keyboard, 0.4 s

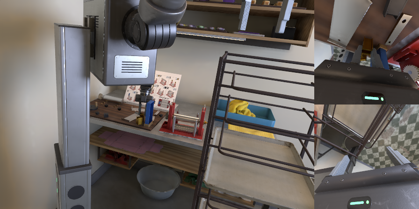R 267 -28 637, 0 100 0, 45 0 -89, 110. L -40 539 1392, -3 94 -34, 99 0 -11, 27. Base. Camera 1423, 3 32 95, 99 -10 0

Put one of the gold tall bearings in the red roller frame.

L> r80 x25
